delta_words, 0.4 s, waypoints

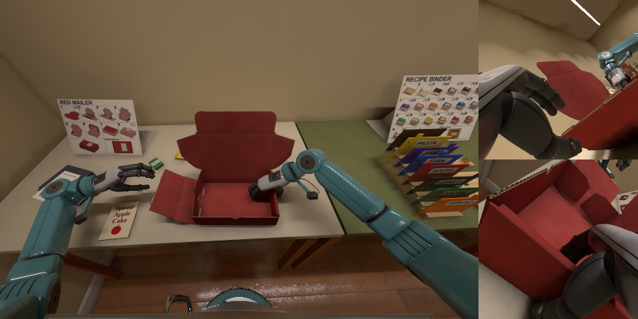R 96 549 309, -3 100 0, -100 -3 5, 60, tips 15 10 124, 21 87 125, 4 83 124. L -299 453 315, 78 56 28, -53 83 -19, 45, tips 15 -16 125, 21 -76 125, 4 -77 125. Base. Head 0 48. Camera 565, 0 74 67, 100 0 0

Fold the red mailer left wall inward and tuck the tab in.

R right 2 down 9 near 1 tipright 2 close 2t500501500i500499500m500499500 L left 2 down 10 away 1 tipaway 0 open 1t500500500i500500500m500500500 E499500
